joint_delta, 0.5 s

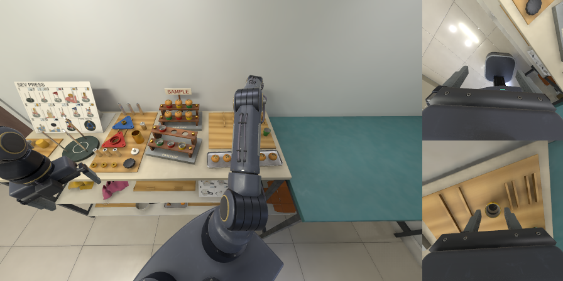R joints 37 49 -34 45 15 66 -6, 438 -705 77, 8 -11 -99, -81 -59 0, 52. L joints -22 16 -2 96 -19 77 26, 420 147 250, 0 0 -100, 0 -100 0, 110. Torso joints 538. Base. Head -41 50. Camera 31 -52 687, 48 -42 -77, -66 -75 0

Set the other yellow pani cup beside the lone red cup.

R508518507506503476493500
